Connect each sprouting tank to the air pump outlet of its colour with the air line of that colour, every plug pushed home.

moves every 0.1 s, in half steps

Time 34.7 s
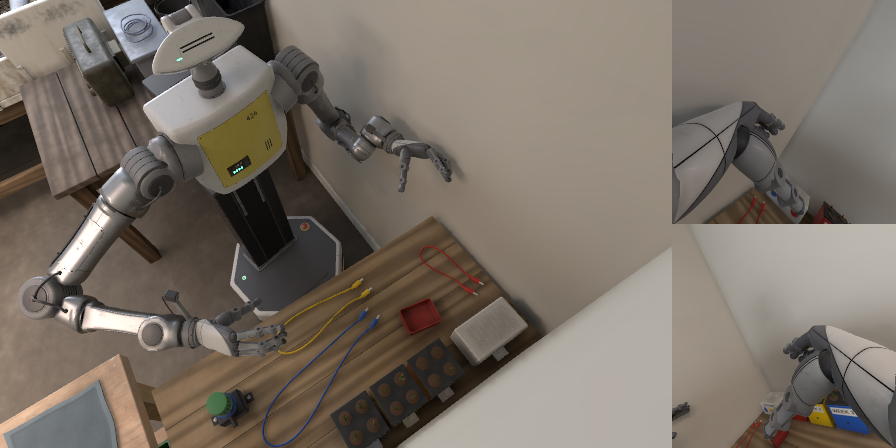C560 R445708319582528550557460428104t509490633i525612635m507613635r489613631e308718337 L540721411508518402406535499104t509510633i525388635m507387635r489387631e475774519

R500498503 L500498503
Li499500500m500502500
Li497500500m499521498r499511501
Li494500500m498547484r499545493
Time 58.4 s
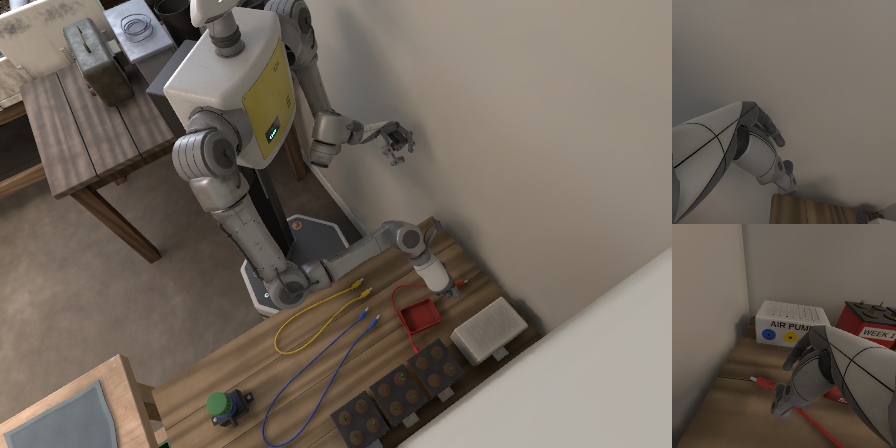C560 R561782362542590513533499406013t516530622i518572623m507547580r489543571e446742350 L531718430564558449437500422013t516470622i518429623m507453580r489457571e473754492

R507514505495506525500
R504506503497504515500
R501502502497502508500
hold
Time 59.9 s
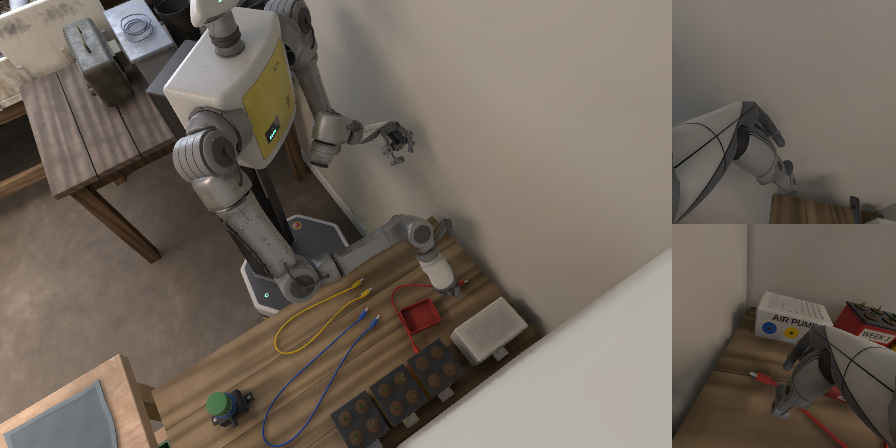C560 R562783362533594510531500405013t516530622i518572623m507547580r489543571e453741353 L531718430564557449437500422013t516470622i518429623m507453580r489457571e473754492

R509504504
R520510508t500501500i500499500
R523516511t500502500i500498500
R523520511t500509498i501491497m500500498r500500498
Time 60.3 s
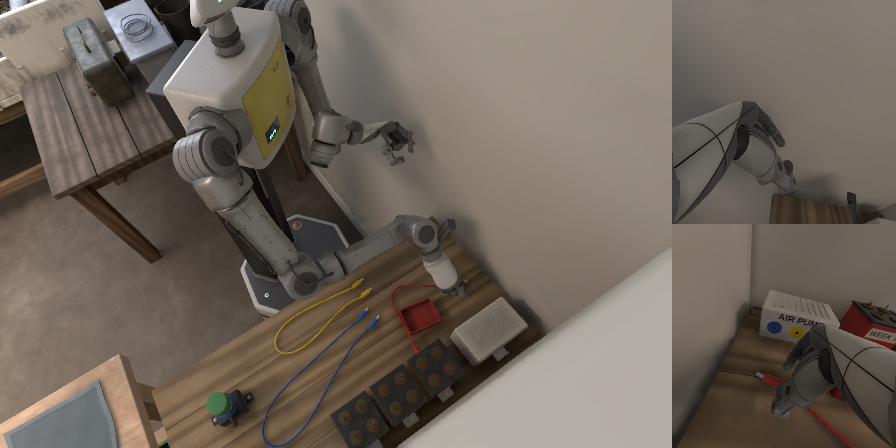C560 R565786364532594510531500405012t516531622i518571623m507547580r489543571e456740355 L531718430564557449437500422013t516470622i518429623m507453580r489457571e473754492

R517518507t500502500i500498500m500501500r500500501
R509516504t500506499i501495499m500500499r500500499
R502512504t499498501i499502502m500500501r500500501
R499508503
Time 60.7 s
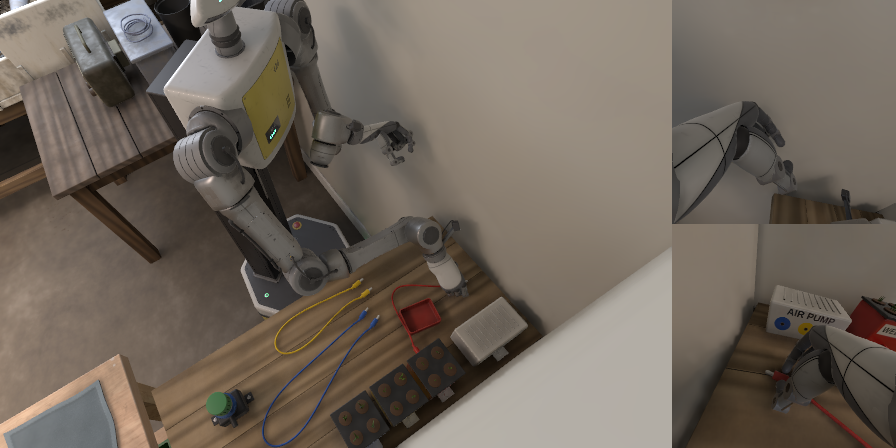C560 R568790364532594510531500405004t517536621i519566623m507547579r489543571e459740358 L531718430564557449437500422013t516470622i518429623m507453580r489457571e473754492

R498504501
Ri500501500
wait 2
R498500501
hold
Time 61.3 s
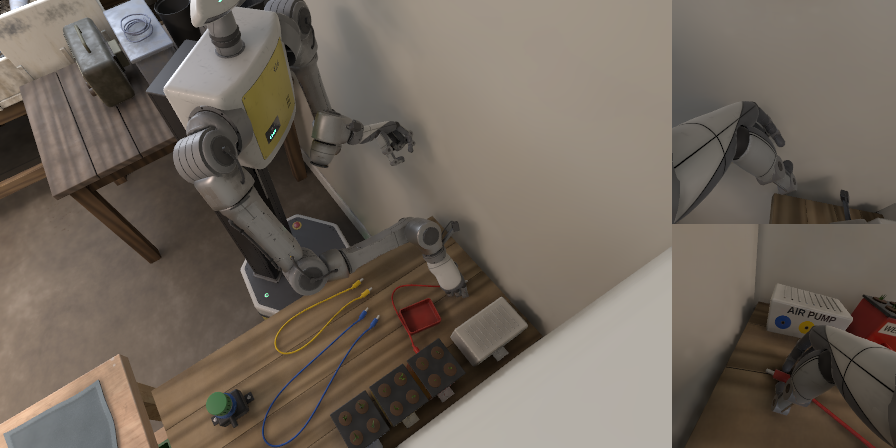C560 R568791364533594510531500405008t517533622i518568624m507547580r489543571e459740358 L531718430564557449437500422013t516470622i518429623m507453580r489457571e473754492

R499500503
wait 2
Rt500499500
Rt500501500i500499500
Rt500504500i500495500
Rt500504499i500496499m500500499r500500499
R498500501t500507498i501493497m500500496r500500497
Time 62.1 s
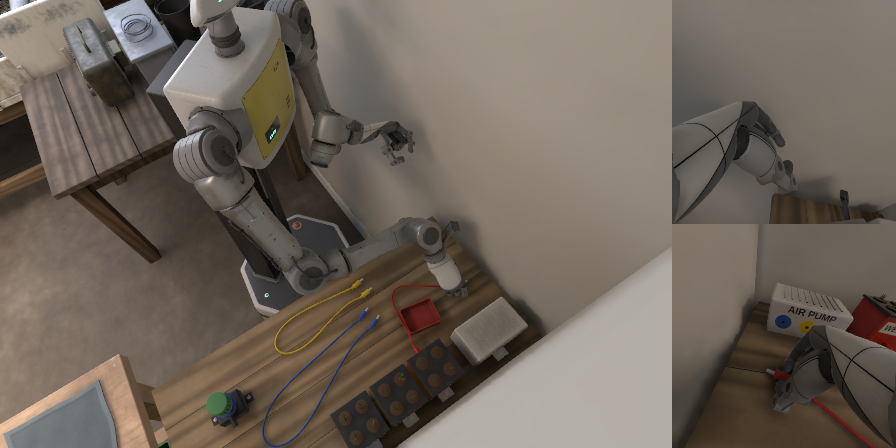C560 R568791365533594510531500405004t517536622i518565623m507547580r489543571e459740358 L531718430564557449437500422013t516470622i518429623m507453580r489457571e473754492

R498498501t500508498i501493497
R496486500t500506499i501495498m500500496r500500497e503494492
R494476496501504497500t500505499m500500497r500500497e498496487
R490474494505512488500t500506498i501494498m500500497r500500497e487504496
